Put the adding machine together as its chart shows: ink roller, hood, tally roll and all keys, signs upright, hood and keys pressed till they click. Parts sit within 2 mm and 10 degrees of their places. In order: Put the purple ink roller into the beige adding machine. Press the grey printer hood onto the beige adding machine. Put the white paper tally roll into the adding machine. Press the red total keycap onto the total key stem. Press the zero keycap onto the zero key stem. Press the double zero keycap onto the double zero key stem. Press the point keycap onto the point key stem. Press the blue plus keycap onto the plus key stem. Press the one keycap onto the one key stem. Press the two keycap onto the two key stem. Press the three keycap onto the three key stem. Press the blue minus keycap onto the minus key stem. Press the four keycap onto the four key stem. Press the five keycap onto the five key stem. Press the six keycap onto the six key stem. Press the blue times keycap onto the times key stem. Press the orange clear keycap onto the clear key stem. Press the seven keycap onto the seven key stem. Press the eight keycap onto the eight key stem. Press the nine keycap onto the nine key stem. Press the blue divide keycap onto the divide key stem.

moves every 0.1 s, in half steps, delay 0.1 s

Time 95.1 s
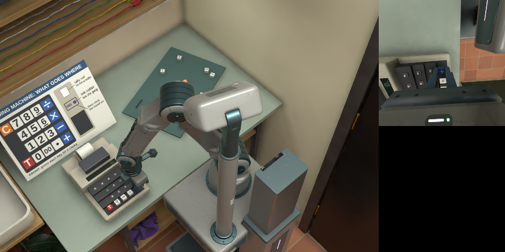C555 R438904463500600500565500424017e480768458

R500514500
R500516500
R500518500
R500516500
R500508500
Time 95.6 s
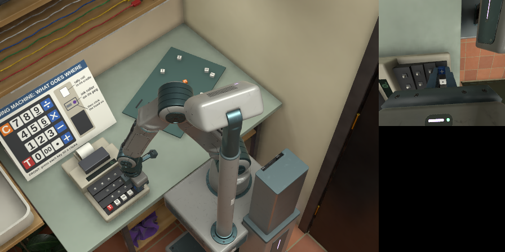C555 R438904463500600500565500424017e480769458

R500500500e500500492
R500498500
hold
hold
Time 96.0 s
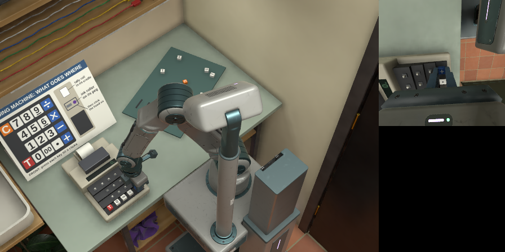C555 R438904463500600500565500424017e480769457

R500498500500500500510
R500498500500500500506
hold
hold
